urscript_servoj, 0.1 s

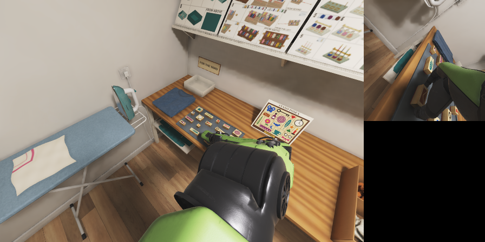R joints -31 49 77 -20 39, 269 -574 34, -7 -37 -93, 98 -19 0, 33, tips 15 14 125, 15 79 125, 6 44 74, -10 40 66. Torso joints 856. Base. Head -52 49. Camera 99 -62 829, 41 -52 -75, -78 -62 0
servoj([-0.5433, 0.8525, 1.3386, -0.3431, 0.6864])
rq_move(169)
set_thumb([0.015, 0.014, 0.125])
set_index([0.015, 0.079, 0.125])
set_middle([0.006, 0.044, 0.074])
set_ring([-0.010, 0.040, 0.066])
set_torso([0.856])
set_base([0.000, 0.000, 0.0000])
set_head([-0.9008, 0.8510])

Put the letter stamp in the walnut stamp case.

servoj([-0.5433, 0.8536, 1.3387, -0.3434, 0.6873])
rq_move(175)
set_thumb([0.016, 0.013, 0.125])
set_index([0.016, 0.078, 0.125])
set_ring([-0.010, 0.041, 0.065])
set_head([-0.8985, 0.8510])
